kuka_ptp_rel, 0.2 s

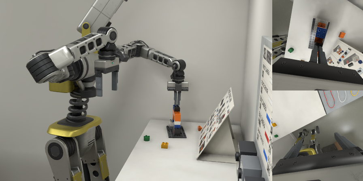R joints 113 68 -78 134 -60 107 -109, 270 -240 370, 0 0 -100, 0 -100 0, 110. L joints 39 94 -52 110 -91 77 -50, 327 458 169, -1 0 -100, 92 40 -1, 5. Torso joints 476. Base. Camera 958 -1530 687, -39 89 -21, 91 41 1

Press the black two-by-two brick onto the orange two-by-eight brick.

L: PTP_REL {A1 -0.15, A2 -0.13, A3 -0.13, A4 -0.27, A5 -0.13, A6 -0.24, A7 -0.16}
L: GRIP(7.4)
